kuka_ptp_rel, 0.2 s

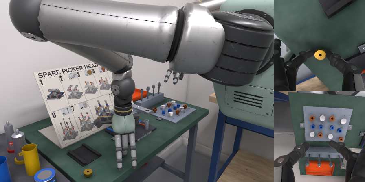R joints 132 50 -132 120 -71 18 55, 464 -294 176, 1 0 -100, -14 99 0, 42, tips 0 -32 145, 23 102 130, 0 29 146, -23 102 130. L joints 103 36 -124 126 -63 -7 -41, 397 172 25, 1 0 -100, 80 -60 1, 22, tips 0 23 144, 23 -87 141, 0 -17 146, -23 -89 140. Torso joints 761. Base. Camera -47 613 463, 62 -71 -33, -75 -66 2

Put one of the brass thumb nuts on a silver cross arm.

R: GRIP(42.6)
L: PTP_REL {A1 2.12, A2 0.37, A3 2.39, A4 0.96, A5 -2.40, A6 3.06, A7 9.58}
L: GRIP(6.5)
L: SET_index({index_x 0.0, index_y 1.6, index_z 0.9})
L: SET_ring({ring_x 0.0, ring_y 1.1, ring_z 0.7})
